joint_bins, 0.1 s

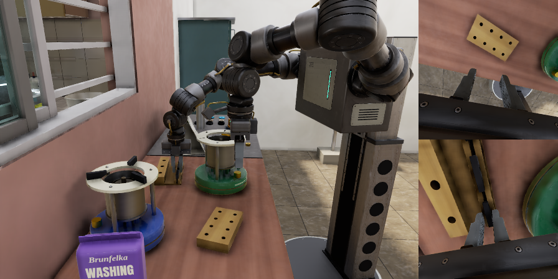R joints 90 -9 -131 40 -60 30 64, 654 -79 53, 0 0 -100, -99 12 0, 16. L joints 121 38 -122 110 -71 19 -34, 503 300 237, 0 0 -100, -20 -98 0, 44. Torso joints 661. Base. Camera 696 1030 542, -15 -94 -31, -99 15 0

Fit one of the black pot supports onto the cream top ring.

126 127 127 125 129 129 128 37 128 128 128 128 128 128 128 102 128 128 128 128
